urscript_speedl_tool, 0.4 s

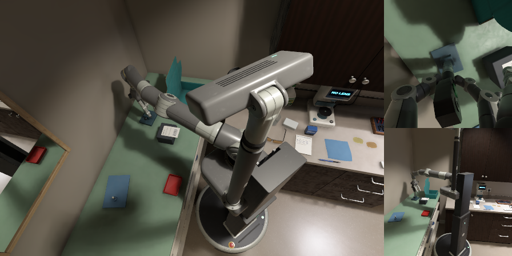R -415 1133 916, 0 100 0, 72 -1 -70, 23, tips 0 -24 175, 30 115 164, 0 22 177, -30 113 166. Base. Camera 2153, -6 85 53, 100 7 0

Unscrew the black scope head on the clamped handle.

speedl(in_tool([0.000, -0.002, -0.003, 0.01, 0.01, -1.42]), a=5)
rq_move(242)
set_thumb([0.000, 0.000, 0.000])
set_index([0.000, -0.022, 0.014])
set_middle([0.000, 0.000, 0.000])
set_ring([0.000, -0.010, 0.005])
set_base([0.000, 0.000, 0.000])
